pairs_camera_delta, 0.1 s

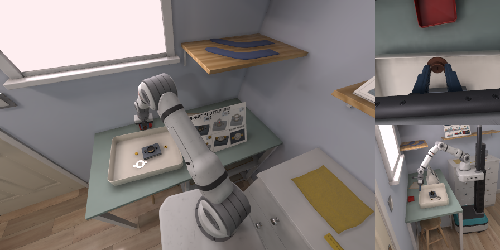R -299 15 936, -18 56 81, 94 -13 30, 26. Base. Head -14 48. Camera 828, 0 -67 -74

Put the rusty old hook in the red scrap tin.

position x=-20 y=-38 z=+36 rotation rx=+1.5 ry=-0.4 rz=+1.7 grip=-6 | base forward=+0 left=+0 turn_left=+0.0 | head pan=+0.1 tilt=-0.1
